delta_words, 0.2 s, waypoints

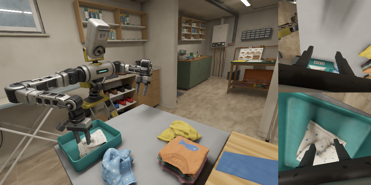R -310 412 531, 0 100 0, -98 0 22, 49. L -11 289 854, -24 94 -24, 71 0 -70, 60. Base. Camera 460, -2 31 95, 100 7 0

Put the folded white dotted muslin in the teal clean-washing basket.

R right 3 cw 16 close 3 L near 1 cw 1 B500500500
